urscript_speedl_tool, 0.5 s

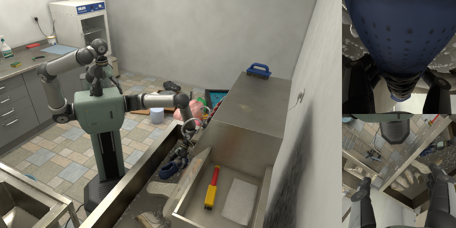R -331 565 1083, 0 100 0, 95 0 31, 126, tips 0 -75 145, 23 74 147, 0 74 147, -23 74 147. L 45 1217 1187, -42 77 -48, 70 -6 -71, 63, tips 0 46 144, 23 -43 146, 0 -35 147, -23 -32 147. Camera 1298, 1 54 84, 100 -1 0

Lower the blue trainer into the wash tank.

speedl(in_tool([0.000, 0.000, 0.000, 0.00, 0.00, 0.00]), a=5) # right
rq_move(0) # right
set_thumb([0.000, 0.000, 0.000]) # right
set_index([0.000, 0.000, 0.000]) # right
set_middle([0.000, 0.000, 0.000]) # right
set_ring([0.000, 0.000, 0.000]) # right
speedl(in_tool([0.000, 0.000, 0.000, 0.00, 0.00, 0.00]), a=5) # left
rq_move(86) # left
set_thumb([0.000, 0.095, 0.020]) # left
set_index([0.000, -0.063, 0.004]) # left
set_middle([0.000, -0.080, 0.010]) # left
set_ring([0.000, -0.085, 0.009]) # left
